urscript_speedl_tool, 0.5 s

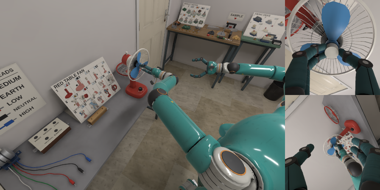R 377 536 805, -88 28 39, -7 74 -67, 90, tips 0 -54 145, 12 53 146, -12 53 147. L 14 523 788, -80 -1 60, -39 -75 -54, 24, tips 0 21 145, 12 -21 146, -12 -20 146. Base. Camera 796, 2 71 70, 100 -2 0

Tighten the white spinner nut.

speedl(in_tool([0.000, 0.000, 0.000, 0.00, 0.00, 0.00]), a=5) # right
rq_move(73) # right
set_thumb([0.000, 0.000, 0.000]) # right
set_index([0.000, 0.000, 0.000]) # right
set_middle([0.000, 0.000, 0.000]) # right
speedl(in_tool([-0.004, -0.002, 0.002, -0.01, -0.01, 2.19]), a=5) # left
rq_move(236) # left
set_thumb([0.000, 0.000, 0.000]) # left
set_index([0.000, 0.000, 0.000]) # left
set_middle([0.000, 0.000, 0.000]) # left
set_base([0.000, 0.000, 0.000])
